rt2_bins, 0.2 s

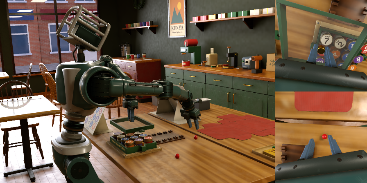R 663 -50 79, 34 12 -93, 28 -96 -2, 41. L 343 132 131, 0 1 -100, 3 -100 -1, 21. Base. Camera -385 -1510 621, 42 89 -18, 90 -44 -4

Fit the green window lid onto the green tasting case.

0 133 126 116 129 128 127 161 114 93 128 128 128 128 255 128 128 128
